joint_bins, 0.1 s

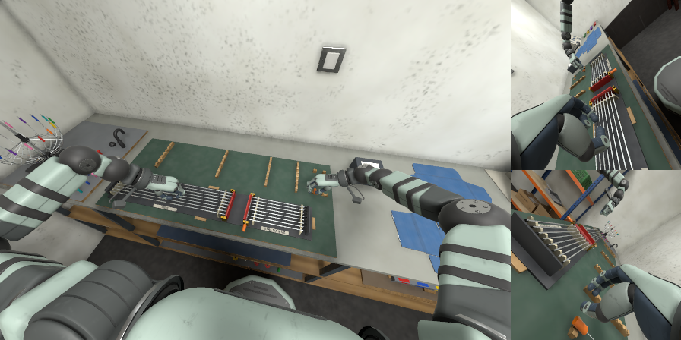R joints 90 35 50 65 3 -52 -115, 547 -147 65, 0 28 -96, 0 96 28, 19, tips 12 24 105, 20 55 106, 5 55 106, -8 34 55. L joints 142 97 43 114 70 -24 -131, 355 355 156, -1 -1 -100, -41 91 -1, 3, tips 14 -28 91, 15 -51 92, 5 -37 62, -8 -34 55. Torso joints 725. Base. Head 12 52. Camera 128 17 692, 60 13 -79, 21 -98 0

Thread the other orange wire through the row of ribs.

124 127 128 124 126 127 127 60 128 128 128 128 128 128 128 128 128 128 128 128 128 128 128 128 128 128 128 10 128 128 128 128 128 128 128 128 128 128 128 128 128 128 128 128 128 128
